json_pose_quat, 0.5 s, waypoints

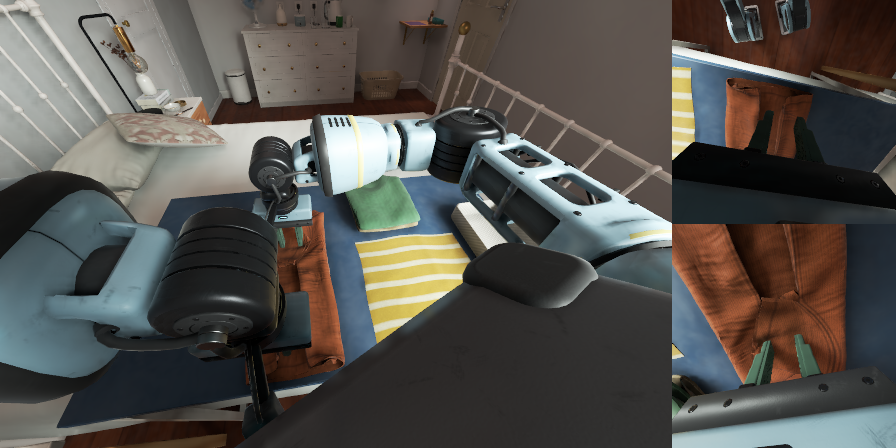R 528 -117 819, 0 0 -100, 42 91 0, 30. L 313 -4 893, 3 5 -100, 40 92 6, 30. Base. Head -31 49. Camera 202 -41 1241, 56 -34 -75, -52 -85 0
{"right": {"position": [0.528, -0.117, 0.819], "rotation": [0.001, 0.214, 0.977, 0.001], "gripper": 0.030}, "left": {"position": [0.313, -0.004, 0.893], "rotation": [0.008, 0.203, 0.979, 0.029], "gripper": 0.030}, "base": [0.000, 0.000, 0.000], "head": [-0.549, 0.850]}

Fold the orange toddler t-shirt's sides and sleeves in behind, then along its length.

{"right": {"position": [0.512, -0.109, 0.818], "rotation": [0.000, 0.214, 0.977, 0.002]}, "head": [-0.547, 0.849]}
